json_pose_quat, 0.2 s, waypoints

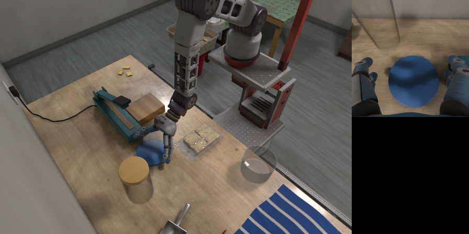R 821 79 50, 81 7 -58, 9 -100 0, 126, tips 18 -85 140, 18 84 140, -18 84 140, -18 -84 140. Camera 1091 589 910, -41 -51 -76, -76 65 -3
{"arm": {"position": [0.821, 0.079, 0.050], "rotation": [0.021, -0.888, -0.038, -0.458], "gripper": 0.126, "thumb": [0.018, -0.085, 0.140], "index": [0.018, 0.084, 0.140], "middle": [-0.018, 0.084, 0.140], "ring": [-0.018, -0.084, 0.140]}}

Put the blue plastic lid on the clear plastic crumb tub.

{"arm": {"position": [0.820, 0.076, 0.044], "thumb": [0.018, -0.085, 0.139]}}
